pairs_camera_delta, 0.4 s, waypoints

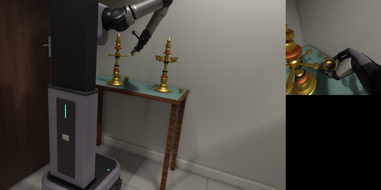R -73 -329 1463, -64 69 32, 23 -23 95, 20, tips 13 17 104, 13 61 105, 5 37 53, -8 36 47. Base. Camera 1089, 10 -96 -25

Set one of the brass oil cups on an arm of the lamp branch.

position x=-62 y=-59 z=+22 rotation rx=+2.1 ry=-20.5 rz=-5.5 grip=-15 thumb thumb_x=+2 thumb_y=+17 thumb_z=-4 index index_x=+2 index_y=-17 index_z=-4 middle middle_x=+0 middle_y=+0 middle_z=+0 ring ring_x=+0 ring_y=+0 ring_z=+0 | base forward=+0 left=+0 turn_left=+0.0
